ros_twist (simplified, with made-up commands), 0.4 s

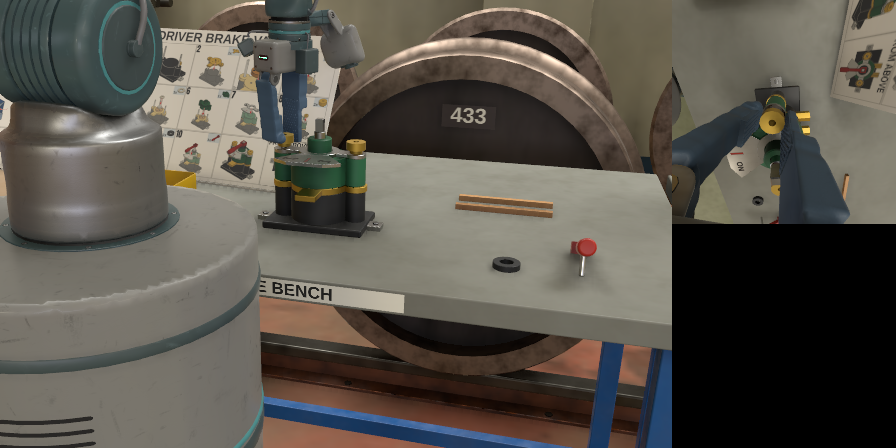R 487 -156 989, 1 1 -100, 83 -56 0, 28. Camera -670 -273 1251, 94 3 -33, 4 -100 1

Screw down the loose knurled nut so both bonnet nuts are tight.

twist: {linear: {x: -0.024, y: -0.014, z: 0.000}, angular: {x: 0.01, y: -0.01, z: -1.96}}
gripper: {position: 0.016}
